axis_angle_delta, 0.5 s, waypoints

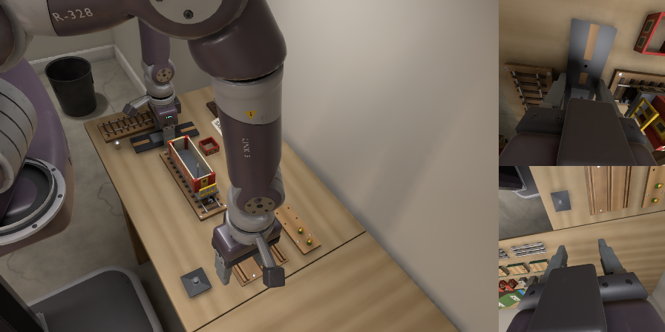R 328 -331 970, -1 0 -100, 100 -1 -1, 61. L 404 168 813, 0 0 -100, -6 -100 0, 57. Base. Camera 128 -558 1563, 42 52 -75, 84 -54 10

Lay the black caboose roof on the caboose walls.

right position: 0.0 0.0 0.0; rotation: -0.92 -0.39 -0.04 0.1
left position: 0.3 -0.9 10.7; rotation: 0.00 -0.01 -1.00 4.7; gripper: 4.7
base: 0.0 0.0 0.0
